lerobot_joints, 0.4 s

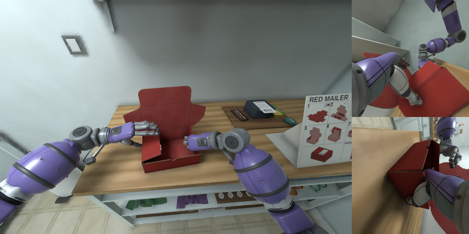R joints 35 25 -14 114 52 -68 -83, 505 -113 30, 68 1 -74, -6 100 -4, 5, tips 13 38 123, 21 57 124, 4 59 123, -13 58 122. L joints 53 47 -39 92 140 -56 -97, 475 86 112, 20 -75 -64, 5 66 -75, 96, tips 15 10 123, 21 -106 124, 4 -107 126, -12 -106 122. Torso joints 453. Base. Head -4 40. Camera 161 -6 488, 76 -5 -64, -7 -100 0
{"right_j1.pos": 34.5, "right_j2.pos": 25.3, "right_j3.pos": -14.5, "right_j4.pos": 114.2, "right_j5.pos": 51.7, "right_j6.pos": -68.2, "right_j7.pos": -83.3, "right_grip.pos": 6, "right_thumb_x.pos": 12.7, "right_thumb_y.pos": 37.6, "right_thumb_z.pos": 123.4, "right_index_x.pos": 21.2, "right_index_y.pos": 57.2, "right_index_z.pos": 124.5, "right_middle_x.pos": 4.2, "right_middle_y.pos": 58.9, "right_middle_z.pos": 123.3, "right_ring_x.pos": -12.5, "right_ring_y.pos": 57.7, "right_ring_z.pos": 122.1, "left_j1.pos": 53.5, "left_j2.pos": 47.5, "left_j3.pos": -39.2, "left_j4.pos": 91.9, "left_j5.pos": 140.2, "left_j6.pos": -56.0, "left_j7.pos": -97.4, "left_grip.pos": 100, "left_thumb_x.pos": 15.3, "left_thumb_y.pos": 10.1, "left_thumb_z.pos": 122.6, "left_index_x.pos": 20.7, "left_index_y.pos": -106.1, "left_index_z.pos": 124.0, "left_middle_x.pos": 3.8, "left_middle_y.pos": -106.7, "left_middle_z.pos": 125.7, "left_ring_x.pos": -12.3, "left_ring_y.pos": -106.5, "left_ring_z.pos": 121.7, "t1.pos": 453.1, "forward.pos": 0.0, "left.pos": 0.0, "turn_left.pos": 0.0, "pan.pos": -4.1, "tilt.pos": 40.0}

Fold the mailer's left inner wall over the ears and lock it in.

{"right_j1.pos": 34.6, "right_j2.pos": 25.2, "right_j3.pos": -14.6, "right_j4.pos": 113.9, "right_j5.pos": 51.7, "right_j6.pos": -68.2, "right_j7.pos": -83.4, "right_grip.pos": 0, "right_thumb_x.pos": 16.7, "right_thumb_y.pos": 52.6, "right_thumb_z.pos": 117.4, "right_index_x.pos": 20.0, "right_index_y.pos": 51.6, "right_index_z.pos": 122.2, "right_middle_x.pos": 4.2, "right_middle_y.pos": 58.3, "right_middle_z.pos": 123.0, "right_ring_x.pos": -12.2, "right_ring_y.pos": 54.9, "right_ring_z.pos": 121.2, "left_j1.pos": 52.2, "left_j2.pos": 47.1, "left_j3.pos": -38.0, "left_j4.pos": 91.2, "left_j5.pos": 141.1, "left_j6.pos": -57.0, "left_j7.pos": -99.6, "left_grip.pos": 85, "left_thumb_x.pos": 15.4, "left_thumb_y.pos": 3.9, "left_thumb_z.pos": 124.5, "left_index_x.pos": 20.7, "left_index_y.pos": -102.1, "left_index_z.pos": 126.0, "left_middle_x.pos": 3.8, "left_middle_y.pos": -102.7, "left_middle_z.pos": 125.7, "left_ring_x.pos": -12.3, "left_ring_y.pos": -102.5, "left_ring_z.pos": 121.7, "t1.pos": 453.0, "forward.pos": 0.0, "left.pos": 0.0, "turn_left.pos": 0.0, "pan.pos": -4.1, "tilt.pos": 40.0}
